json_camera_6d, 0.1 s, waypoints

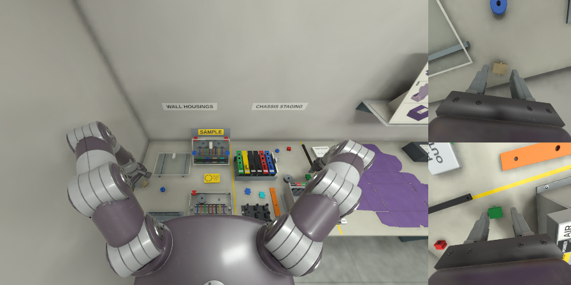R 561 191 873, 0 63 78, -11 77 -62, 48. L -396 216 855, 0 63 78, -48 68 -55, 48. Base. Head 0 52. Camera 846, 0 -62 -78
{"right": {"position": [0.561, 0.191, 0.873], "rotation": [0.994, 0.084, -0.073, -0.111, 0.775, -0.622], "gripper": 0.048}, "left": {"position": [-0.396, 0.216, 0.855], "rotation": [0.878, 0.372, -0.301, -0.478, 0.684, -0.551], "gripper": 0.048}, "base": [0.000, 0.000, 0.000], "head": [-0.001, 0.899]}

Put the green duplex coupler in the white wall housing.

{"right": {"position": [0.556, 0.197, 0.900], "rotation": [0.995, 0.075, -0.068, -0.101, 0.773, -0.627], "gripper": 0.049}, "left": {"position": [-0.399, 0.232, 0.874], "rotation": [0.886, 0.359, -0.292, -0.463, 0.689, -0.558], "gripper": 0.048}, "base": [0.000, 0.000, 0.000], "head": [0.005, 0.899]}
